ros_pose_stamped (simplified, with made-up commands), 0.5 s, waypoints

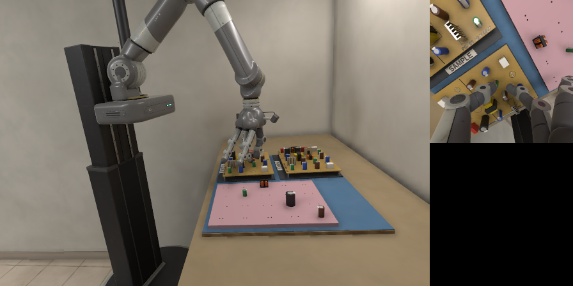R 530 55 88, -1 -4 -100, -33 -94 4, 19, tips 0 -22 176, 30 121 160, 0 20 178, -30 125 157. Base. Camera 780 -785 381, -42 87 -26, 91 40 -10
pose: {position: {x: 0.5298, y: 0.0552, z: 0.0880}, orientation: {x: 0.986, y: -0.167, z: -0.002, w: 0.020}}
gripper: {position: 0.0185}
thumb: {thumb_x: 0.0000, thumb_y: -0.0221, thumb_z: 0.1759}
index: {index_x: 0.0303, index_y: 0.1208, index_z: 0.1604}
middle: {middle_x: 0.0000, middle_y: 0.0197, middle_z: 0.1784}
ring: {ring_x: -0.0303, ring_y: 0.1250, ring_z: 0.1568}
base: {forward: 0.0000, left: 0.0000, turn_left: 0.000}

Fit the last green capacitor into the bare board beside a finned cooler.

pose: {position: {x: 0.5514, y: -0.1161, z: 0.0887}, orientation: {x: 0.993, y: -0.114, z: 0.000, w: 0.000}}
gripper: {position: 0.0203}
thumb: {thumb_x: 0.0000, thumb_y: -0.0234, thumb_z: 0.1766}
index: {index_x: 0.0303, index_y: 0.1223, index_z: 0.1587}
middle: {middle_x: 0.0000, middle_y: 0.0200, middle_z: 0.1783}
ring: {ring_x: -0.0303, ring_y: 0.1243, ring_z: 0.1573}
